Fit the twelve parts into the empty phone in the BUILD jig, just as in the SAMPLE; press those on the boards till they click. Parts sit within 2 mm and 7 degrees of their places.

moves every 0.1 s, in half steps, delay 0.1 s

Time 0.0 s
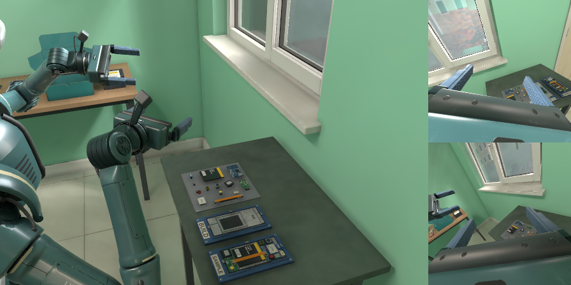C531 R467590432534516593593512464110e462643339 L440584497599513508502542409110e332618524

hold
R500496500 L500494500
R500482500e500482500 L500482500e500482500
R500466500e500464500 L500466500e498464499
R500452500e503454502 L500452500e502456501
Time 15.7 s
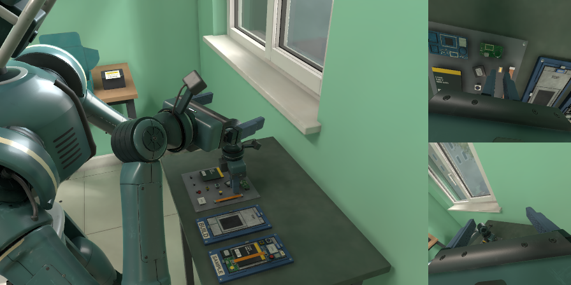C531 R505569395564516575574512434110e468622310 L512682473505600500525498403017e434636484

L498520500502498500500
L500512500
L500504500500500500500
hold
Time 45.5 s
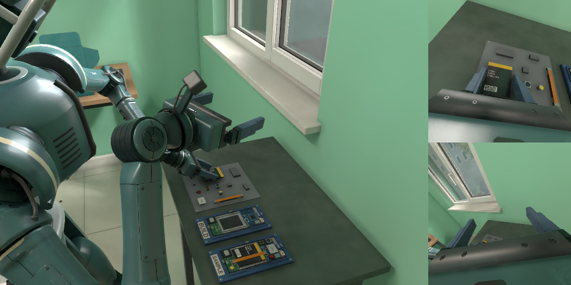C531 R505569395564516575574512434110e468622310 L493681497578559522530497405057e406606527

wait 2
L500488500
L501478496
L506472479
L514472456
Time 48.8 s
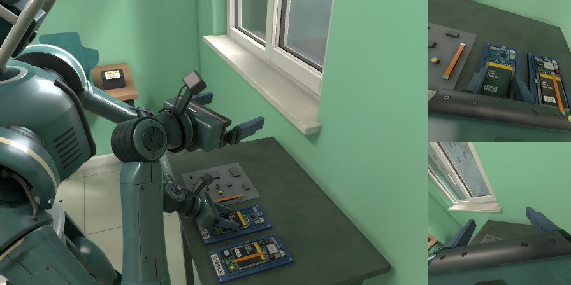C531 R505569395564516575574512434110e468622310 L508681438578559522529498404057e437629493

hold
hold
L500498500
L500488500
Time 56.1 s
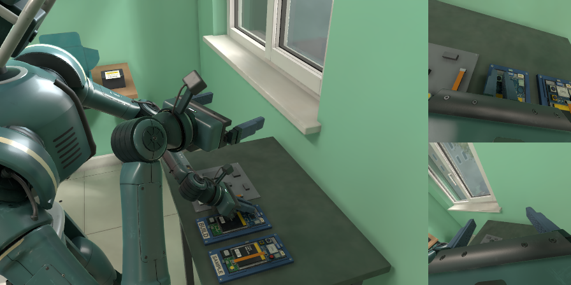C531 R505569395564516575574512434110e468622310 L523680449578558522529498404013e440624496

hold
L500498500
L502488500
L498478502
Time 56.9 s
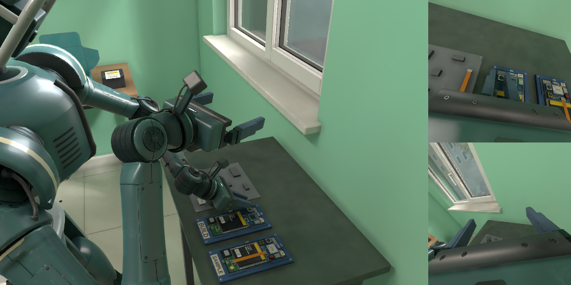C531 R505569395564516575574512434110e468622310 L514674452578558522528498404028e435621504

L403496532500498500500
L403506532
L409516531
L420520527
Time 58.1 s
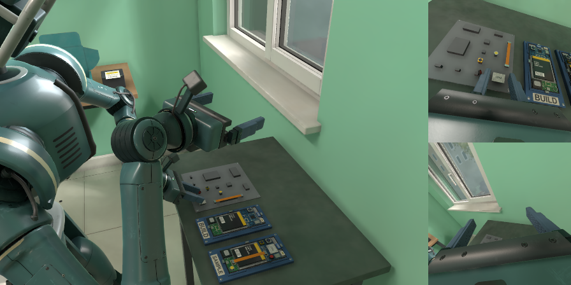C531 R505569395564516575574512434110e468622310 L483679462578559523529498404039e416621516

L498518498
L498512500
hold
hold
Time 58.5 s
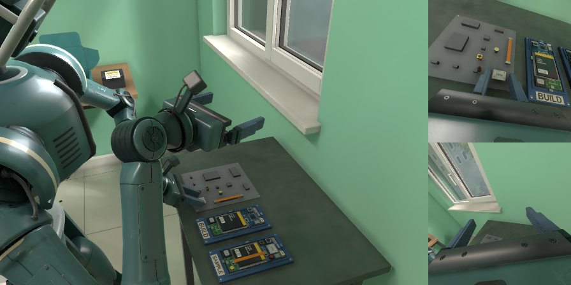C531 R505569395564516575574512434110e468622310 L483682462578559522529498404039e416622515

L500500500500500500487
hold
hold
hold
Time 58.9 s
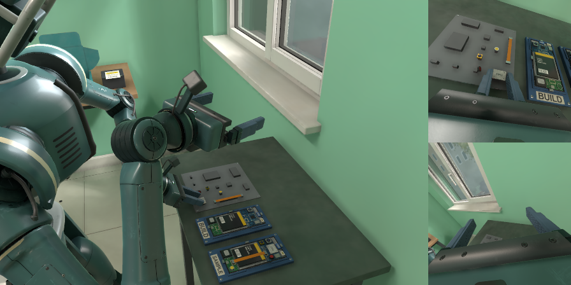C531 R505569395564516575574512434110e468622310 L483682462578559522529498404030e416622515

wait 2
L500480500e507488507
L504460499
L520454491
L538460482
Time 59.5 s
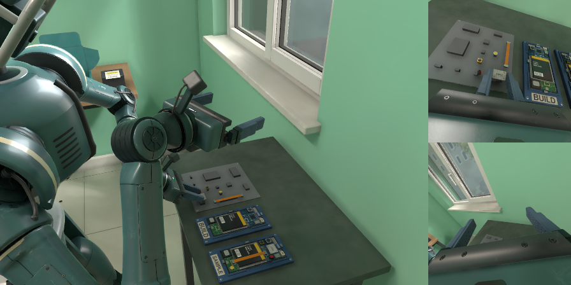C531 R505569395564516575574512434110e468622310 L485676461578559522529498404030e418619516

L556474469
L569490463
L576498462
L578500461
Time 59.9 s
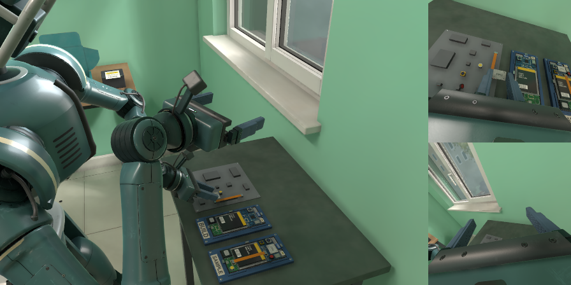C531 R505569395564516575574512434110e468622310 L499672454578559523530498404030e428621509

L576498459500498500500
L576500460
L571508464
L562520468
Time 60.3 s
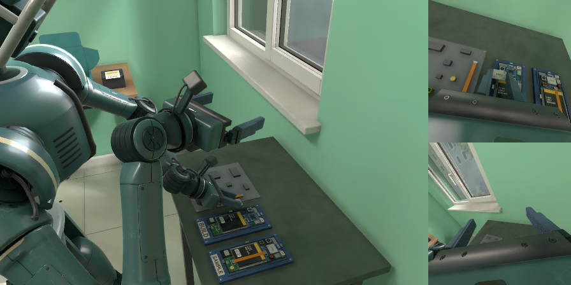C531 R505569395564516575574512434110e468622310 L517673445577559524531498405030e439623498

L547530476
L531532483500500498500
L514520492
L502508498
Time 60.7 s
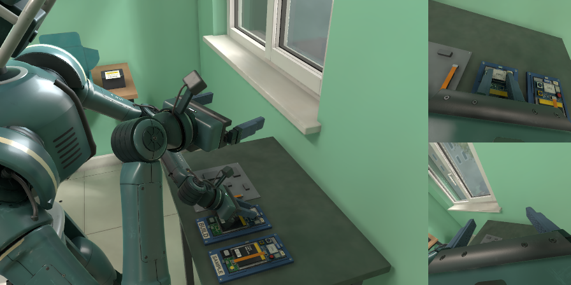C531 R505569395564516575574512434110e468622310 L523678442578558524531498405030e442626491

hold
hold
L498504498
L497510495500502502500
L496510497
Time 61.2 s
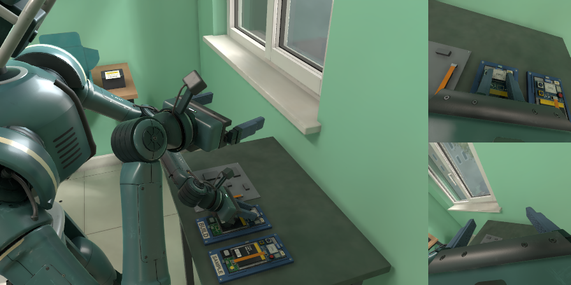C531 R505569395564516575574512434110e468622310 L522679442578559523530498405030e442626491

L500506500
L500504500
hold
hold
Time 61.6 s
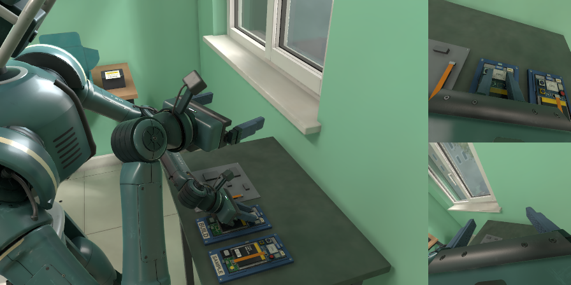C531 R505569395564516575574512434110e468622310 L522680441578559523530498405030e442626491

hold
L500500500500500500510
L500500500500500500505
hold
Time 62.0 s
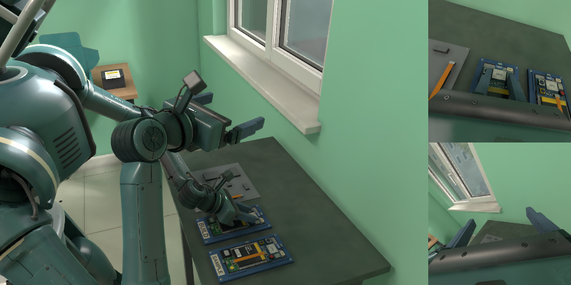C531 R505569395564516575574512434110e468622310 L522680441578559523530498405040e442626491

hold
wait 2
L500496502
L500490502
L506490501
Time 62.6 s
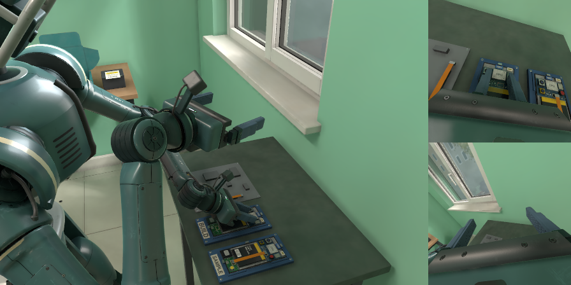C531 R505569395564516575574512434110e468622310 L522680442578559523530498405035e442626491

L514494502
L514498502500500500475
L508502503
L502506500
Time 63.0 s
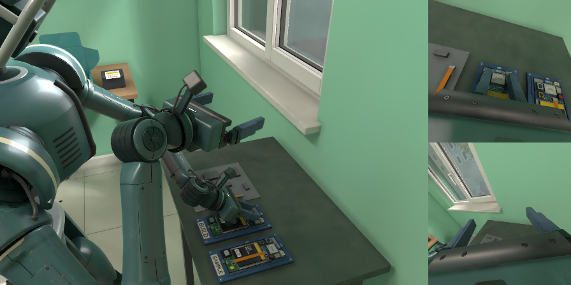C531 R505569395564516575574512434110e468622310 L524679442578559523530498405029e443625491

L500506500
L498510500
L495516503500498502500
L493522505499498504500
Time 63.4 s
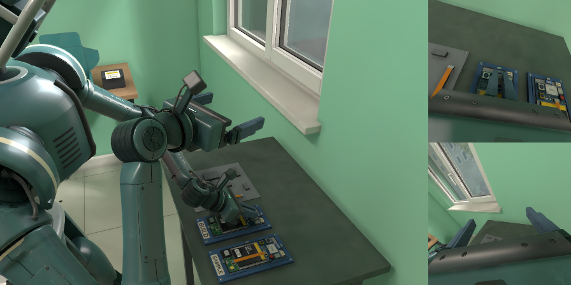C531 R505569395564516575574512434110e468622310 L524680442578558523530498405009e443626490

L493528505
L493532505501500506500
L491534505501500508500
L493524503
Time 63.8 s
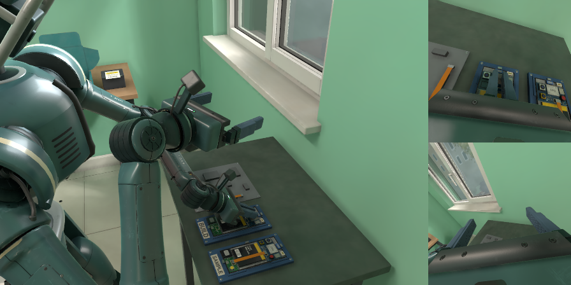C531 R505569395564516575574512434110e468622310 L524680442578558524530498405009e442626490

L498506500499500504500
L502496500498500502500
L502496500e505492505
hold
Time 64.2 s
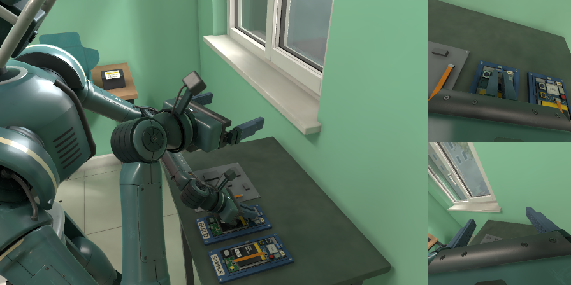C531 R505570395564516575574512434110e468622310 L524680442578559523530498405009e443626490

hold
hold
L500488500
L498476502
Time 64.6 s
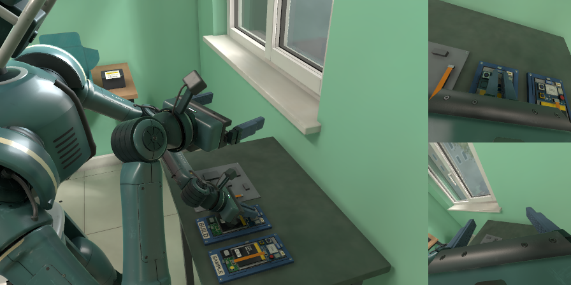C531 R505569395564516575574512434110e468622310 L524680442577559523530498405009e443625491

L485472516
L470476533500502500511
L453484551
L440492563
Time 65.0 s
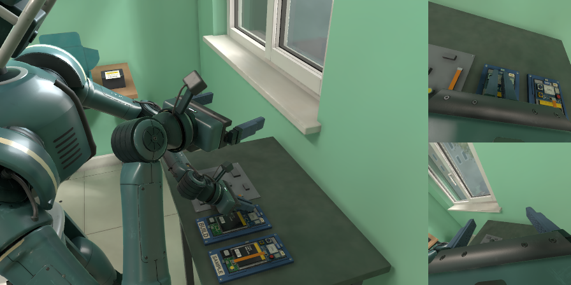C531 R505569395564516575574512434110e468622310 L520674447578559522530497404014e439622500

L433496570
L433500571
L433502571
L433504570
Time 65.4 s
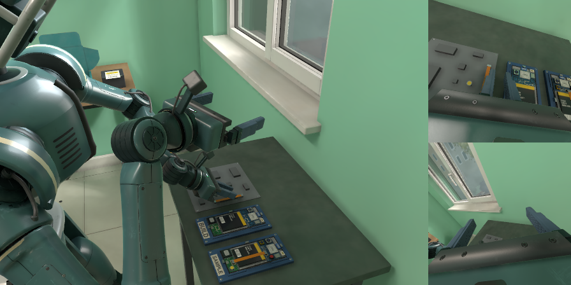C531 R505569395564516575574512434110e468622310 L505673462578559522530497404020e425618514

L438510564
L445518559
L458522543
L471520529500502500500
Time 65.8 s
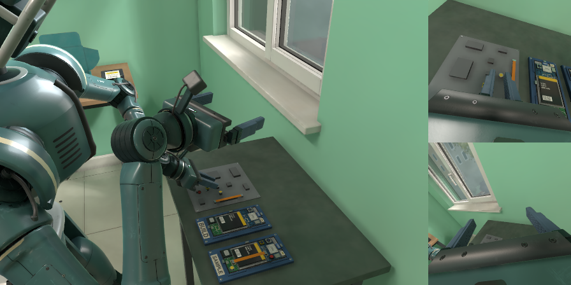C531 R505569395564516575574512434110e468622310 L493676475578559522530497405020e413613522

L487512514
hold
L500502500
hold
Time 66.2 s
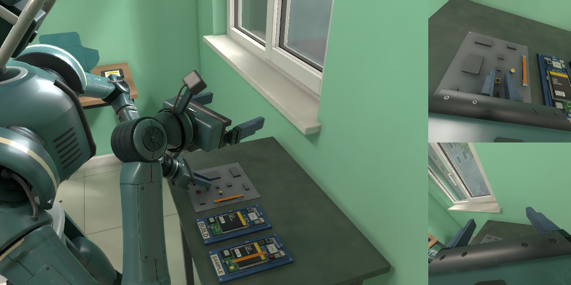C531 R505569395564516575574512434110e468622310 L490678478578559522529497404020e411613523

hold
L500508500
L500516500
L500516500
L500510500
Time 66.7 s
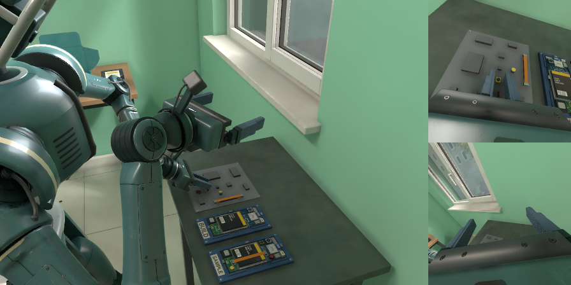C531 R505569395564516575574512434110e468622310 L490680478578559522529497404020e411614523

hold
hold
L500500500500498500480
hold
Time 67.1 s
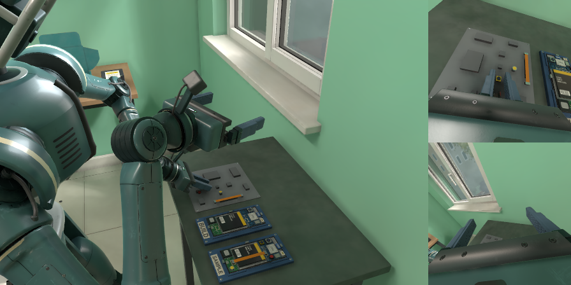C531 R505569395564516575574512434110e468622310 L490681478578559522529497404020e411614522

hold
hold
hold
hold
L500488500e503490505
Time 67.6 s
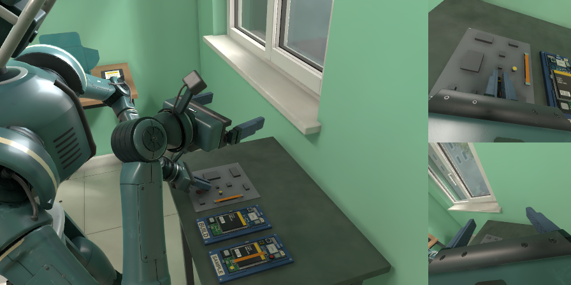C531 R505569395564516575574512434110e468622310 L490681478578559522530497405010e412614522

L503478496e507486505
L517474483
L532474465
L552476446
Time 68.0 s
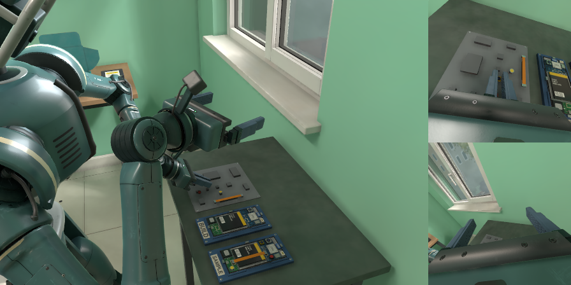C531 R505569395564516575574512434110e468622310 L492677475578559522530497405010e415613521

L565480432
L570490425
L570502425
L565512430
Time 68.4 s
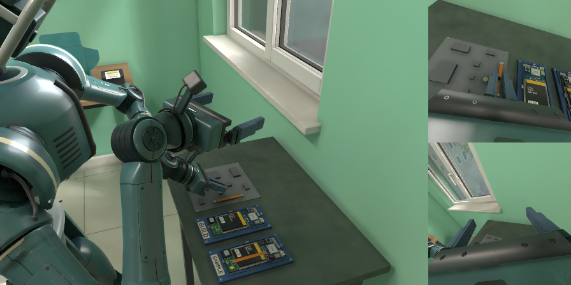C531 R505569395564516575574512434110e468622310 L508674459578559523530497405010e430620510

L558518437
L543520453
L530518469500502498500
L515512484
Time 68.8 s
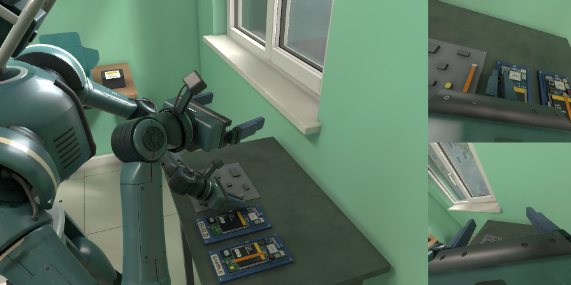C531 R505569395564516575574512434110e468622310 L518678448578558522529498404010e438624498

hold
hold
hold
L498504500500498502500
L498508500
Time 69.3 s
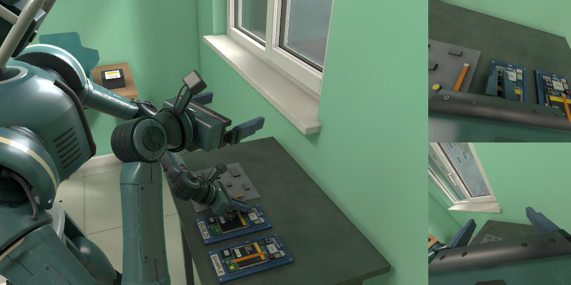C531 R505569395564516575574512434110e468622310 L518678448578558522529497404010e438625497

L498508500
L498508500
L498510500
L498510502502500502500
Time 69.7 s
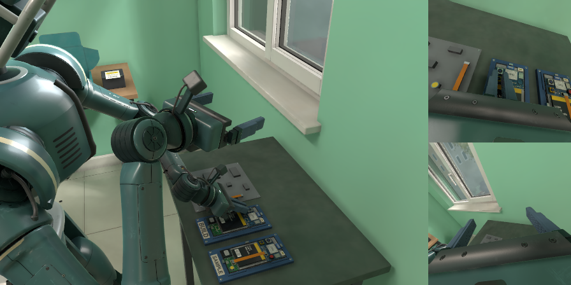C531 R505569395564516575574512434110e468622310 L518680448578559523530498405010e438625497

L498512502
L495516503
L495516503499500504500
hold
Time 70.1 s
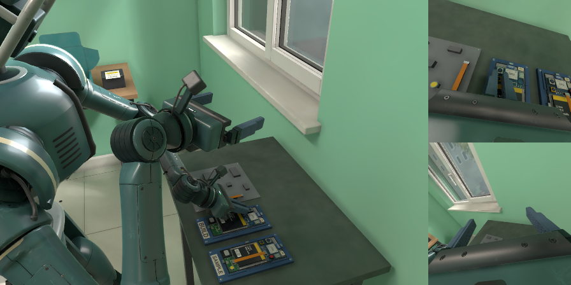C531 R505569395564516575574512434110e468622310 L518680447578558523530498405010e438626496

L498508502499500504500
L500502500500500502500
L500500500
hold
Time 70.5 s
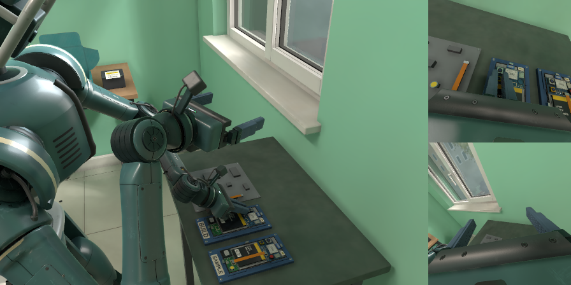C531 R505569395564516575574512434110e468622310 L518680447578559523530498405010e438625497

L500500500
hold
L500500500500500500510
L500500500500500500506
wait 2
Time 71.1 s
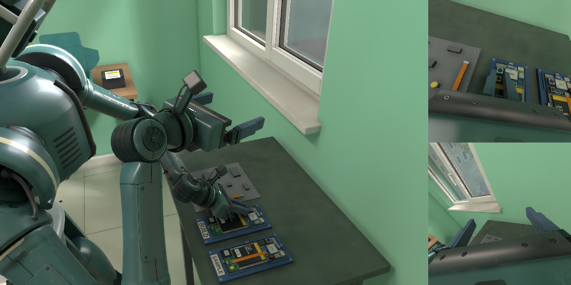C531 R505569395564516575574512434110e468622310 L518680447577559523530498405016e438625497

L500498500
L500488500
L500478502498498500500
L493474507493488503500
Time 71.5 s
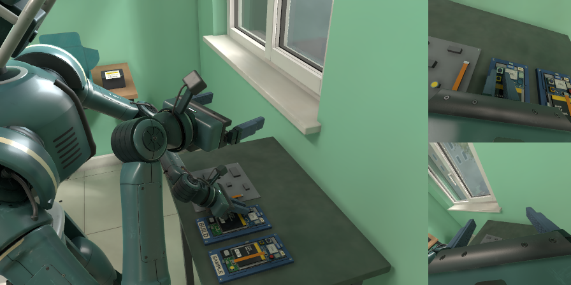C531 R505569395564516575574512434110e468622310 L518679447577559523530498405016e438625497

L483474513489476504505e503494505
L474480520483464507500
L469486525478456510500
L465494526476450510500
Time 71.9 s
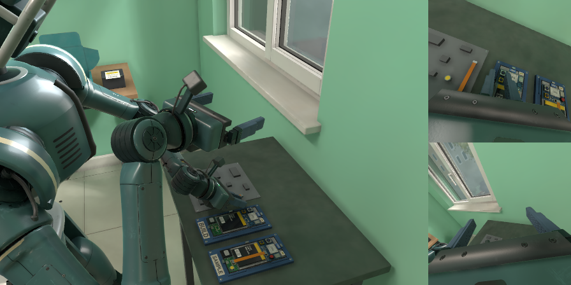C531 R505569395564516575574512434110e468622310 L513674452567567533552489416021e438625498

L463500526474448510500
L463502528474448512500
L463502528474448512500
L461502526474448510500
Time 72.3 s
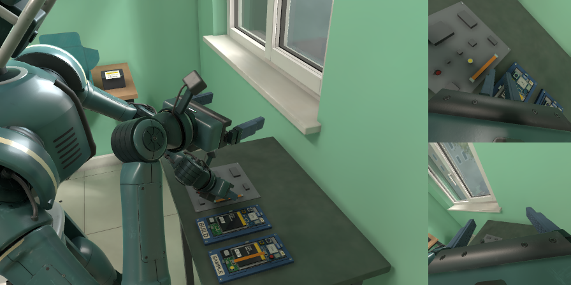C531 R505569395564516575574512434110e468622310 L506674457549577540578481441021e435628497

L461502526476450510500
L461502526476450512500
L461502526474448512500
L461504526474448512500
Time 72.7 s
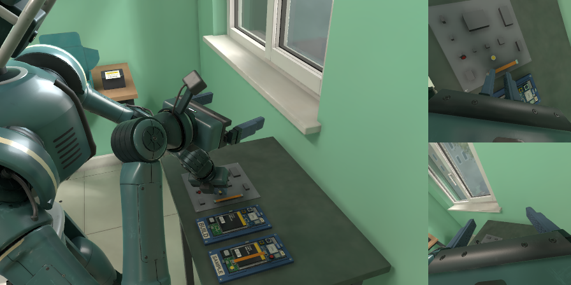C531 R505569395564516575574512434110e468622310 L498674463527588538595480478021e431631497

L461504526474448512500
L461512526476448510500
L461520524476450510500
L464522520476454510500
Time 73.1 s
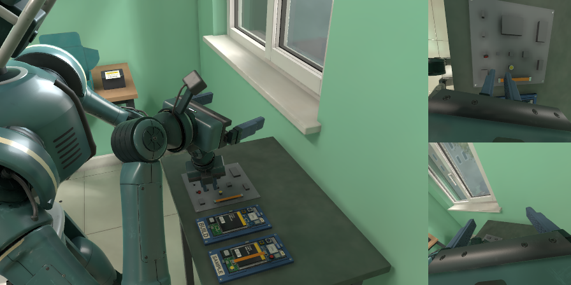C531 R505569395564516575574512434110e468622310 L489676468507596526597488520021e425634499

L468522519480460509500
L475522514484468507500
L484520509489478504500
L493512505
